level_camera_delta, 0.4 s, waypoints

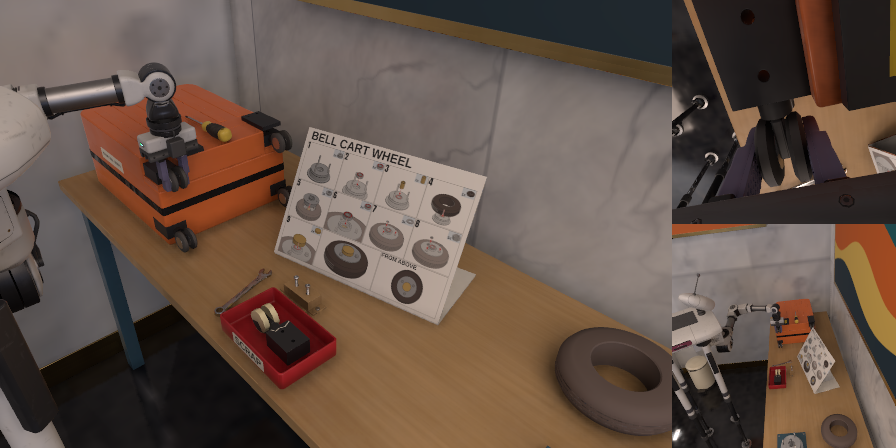R -354 568 1039, 0 100 0, 74 0 67, 34. Base. Camera 745, 0 55 84, 100 0 0

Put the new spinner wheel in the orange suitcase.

R500501500500501500522 B500500500
